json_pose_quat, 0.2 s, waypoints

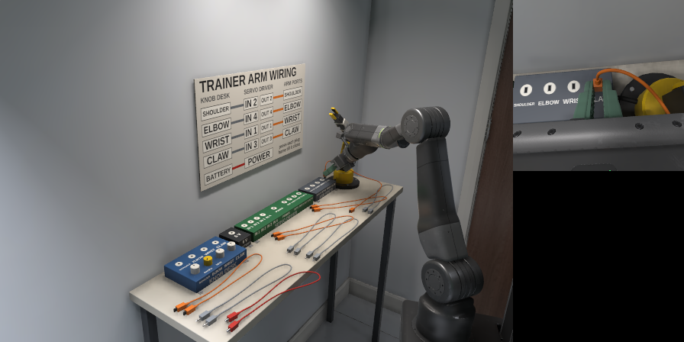R 498 -489 893, 68 -22 -71, -31 -95 0, 11. Base. Camera 247 1079 1463, 32 -89 -34, -94 -33 -1
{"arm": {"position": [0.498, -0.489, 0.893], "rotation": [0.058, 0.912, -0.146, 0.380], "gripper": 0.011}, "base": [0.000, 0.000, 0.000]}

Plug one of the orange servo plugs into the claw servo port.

{"arm": {"position": [0.507, -0.492, 0.891], "rotation": [0.059, 0.911, -0.147, 0.381], "gripper": 0.000}}
